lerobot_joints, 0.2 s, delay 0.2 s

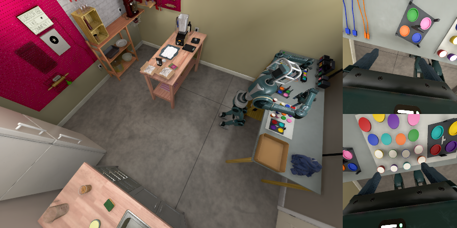R joints 105 11 -85 90 -75 98 -100, 417 18 243, 0 0 -100, 0 -100 0, 110. L joints 152 81 -133 103 102 -105 20, 371 452 247, 0 0 -100, 0 -100 0, 110. Torso joints 398. Base. Camera -515 -1242 1476, -22 35 -91, 89 46 -4
{"right_j1.pos": 105.1, "right_j2.pos": 11.4, "right_j3.pos": -84.9, "right_j4.pos": 89.9, "right_j5.pos": -75.0, "right_j6.pos": 97.9, "right_j7.pos": -99.8, "right_grip.pos": 100, "left_j1.pos": 151.5, "left_j2.pos": 80.7, "left_j3.pos": -133.5, "left_j4.pos": 102.8, "left_j5.pos": 102.3, "left_j6.pos": -105.3, "left_j7.pos": 20.2, "left_grip.pos": 100, "t1.pos": 397.8, "forward.pos": 0.0, "left.pos": 0.0, "turn_left.pos": 0.0}

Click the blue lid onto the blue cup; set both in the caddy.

{"right_j1.pos": 105.2, "right_j2.pos": 11.6, "right_j3.pos": -84.9, "right_j4.pos": 90.3, "right_j5.pos": -75.0, "right_j6.pos": 97.9, "right_j7.pos": -99.5, "right_grip.pos": 100, "left_j1.pos": 151.8, "left_j2.pos": 81.0, "left_j3.pos": -133.4, "left_j4.pos": 103.2, "left_j5.pos": 102.2, "left_j6.pos": -105.5, "left_j7.pos": 20.4, "left_grip.pos": 100, "t1.pos": 397.8, "forward.pos": 34.4, "left.pos": 27.1, "turn_left.pos": -1.6}
